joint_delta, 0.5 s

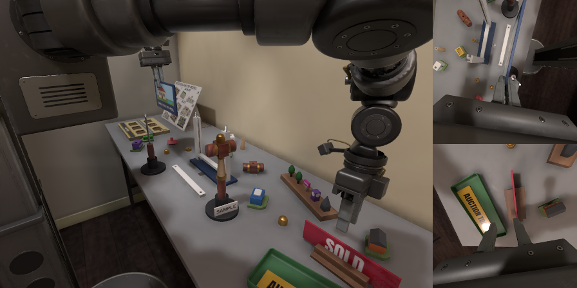R joints 93 61 -120 84 -70 6 21, 451 -547 150, -12 -2 -99, 99 4 -12, 36. L joints 116 39 -100 136 -64 17 97, 384 166 366, -2 -26 -97, -100 8 0, 4. Torso joints 812. Camera 15 -683 489, 55 74 -39, 80 -61 -3

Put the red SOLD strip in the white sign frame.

R407492522443629479501500 L499502500500500500498496
